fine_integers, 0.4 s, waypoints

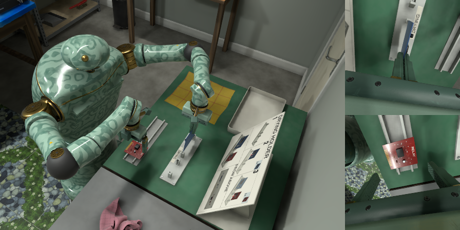R 432 -54 90, 0 1 -100, 99 10 0, 105. L 596 140 114, 2 -12 -99, -99 -13 0, 1. Base. Camera 911 -545 1042, -35 56 -75, 81 58 6
43162,-5442,8969,-21028,-23279,-46,10498,59572,13957,11352,22956,-20169,1470,85,0,0,0

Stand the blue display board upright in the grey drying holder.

43160,-5455,8972,-21030,-23277,-48,10498,59585,13829,10673,23244,-20432,863,0,1,1,0
